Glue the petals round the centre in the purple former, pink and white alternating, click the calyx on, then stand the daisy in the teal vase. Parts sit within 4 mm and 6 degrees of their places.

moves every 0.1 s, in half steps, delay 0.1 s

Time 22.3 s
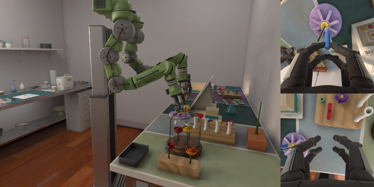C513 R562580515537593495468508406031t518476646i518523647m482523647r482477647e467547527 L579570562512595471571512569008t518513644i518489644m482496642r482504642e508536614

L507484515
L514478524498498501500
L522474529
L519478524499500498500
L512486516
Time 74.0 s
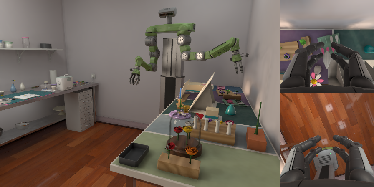C513 R484580734479593469429508570031t518476646i518523647m482523647r482477647e538545814 L711536646526596488456501410016t518517646i518485645m482482646r482518646e649508708

L427438511501536497500
L407462512501544497500
L393482513500552496500
L387494514500556496500e444534543
Re498506497 L387498514498556497500e452542536
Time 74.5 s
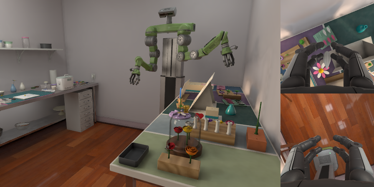C513 R484580734479593469430508571031t518476646i518523647m482523647r482477647e538545814 L688524648525594478425504434016t518517646i518485645m482482646r482518646e637505715

Re499500498 L402500512499550498500e463538527
Re500494500 L422500510499540498500e473524521
L446502507500528500500
L468502505501516502500
L485502502501508502500
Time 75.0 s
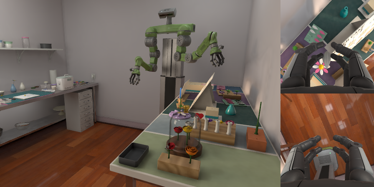C513 R484580734479593469429508570031t518476646i518523647m482523647r482477647e538546814 L666524650518593469407506465016t518517646i518485645m482482646r482518646e628514723

hold
hold
hold
hold
B501500500
B503499499
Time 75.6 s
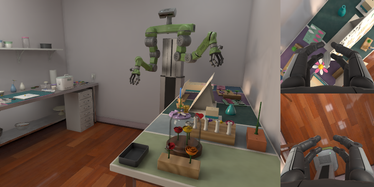C513 R484580734479593469429508570031t518476646i518523647m482523647r482477647e538546814 L665525650517593469406506467016t518517646i518485645m482482646r482518646e627514723

B504499499
B506499499
B507499499
B508498498
B509498498
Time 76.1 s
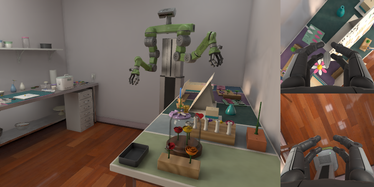C513 R482580732479593469430508571031t518476646i518523647m482523647r482477647e536546813 L663525648516593468406505467016t518517646i518485645m482482646r482518646e625514721

B509498497
B510498497
B510498498
B510498498
B509498498
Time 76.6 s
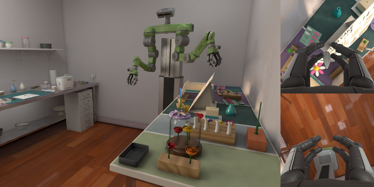C513 R478580730479593469430508571031t518476646i518523647m482523647r482477647e532546809 L658525643516593468405506468016t518517646i518485645m482482646r482518646e621514717

B509499498
B508499498
B507499498
B505499499
B504499499
